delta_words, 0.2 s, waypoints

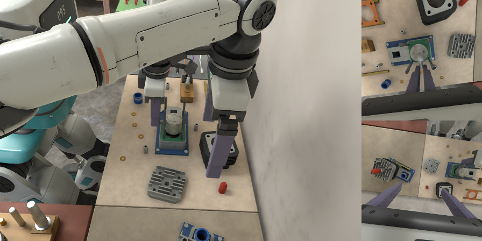R 90 388 339, 0 100 0, 2 0 100, 128. L -27 557 556, 0 100 0, -1 0 -100, 11. Base. Camera 644, 6 70 71, 100 -8 0

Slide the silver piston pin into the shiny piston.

R right 0 L right 8 tipaway 0 close 11 B500500500
